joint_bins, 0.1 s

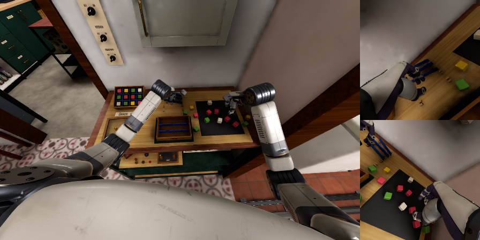R joints 32 19 -23 106 23 -90 15, 587 -155 154, 0 0 -100, 97 24 0, 21, tips 15 21 124, 16 72 125, 6 44 75, -10 40 66, -21 39 59. L joints 32 17 -27 91 10 -77 32, 645 174 84, 5 -2 -100, -100 -8 -5, 13, tips 15 -33 124, 24 -61 125, 7 -61 125, -10 -40 66, -21 -39 60. Torso joints 782. Base. Camera 121 14 643, 57 11 -81, 20 -98 0

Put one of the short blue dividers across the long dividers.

128 128 128 128 128 128 128 56 128 128 128 128 128 128 128 128 128 128 128 128 128 128 128 135 127 127 111 136 141 116 35 128 128 128 128 128 128 128 128 128 128 128 128 128 128 128 128 128 128 128
